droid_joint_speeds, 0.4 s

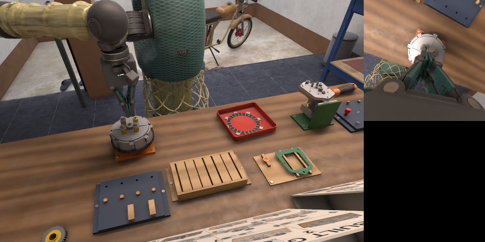R joints 121 54 73 100 -72 -96 -138, 726 -317 145, 1 0 -100, 5 -100 0, 1. Torso joints 457. Base. Camera 1266 -307 529, -73 20 -65, 29 96 -4

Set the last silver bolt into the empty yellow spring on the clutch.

[-0.02, 0.03, 0.04, 0.12, -0.02, 0.02, 0.02, 1.00, 0.000, 0.000, 0.000, 0.000]
